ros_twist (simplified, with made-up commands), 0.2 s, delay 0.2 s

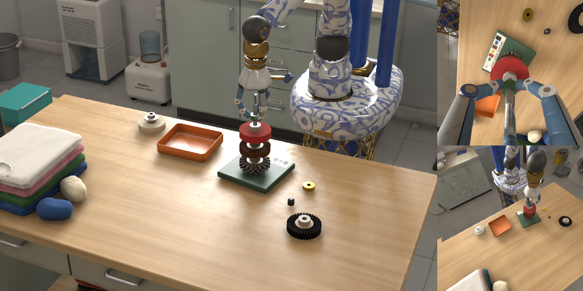R 479 -95 208, 0 0 -100, 98 -22 0, 23, tips 0 -20 146, 16 9 146, -17 9 146. Base. Camera 2023 522 1105, -77 -37 -52, -42 91 -2

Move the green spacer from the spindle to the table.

twist: {linear: {x: -0.001, y: 0.006, z: 0.193}, angular: {x: 0.00, y: 0.00, z: 0.00}}
gripper: {position: 0.007}
thumb: {thumb_x: 0.000, thumb_y: 0.009, thumb_z: 0.000}
index: {index_x: -0.005, index_y: 0.000, index_z: -0.005}
middle: {middle_x: 0.010, middle_y: -0.006, middle_z: -0.005}
cmd_vel: {linear: {x: 0.000, y: 0.000}, angular: {z: 0.00}}
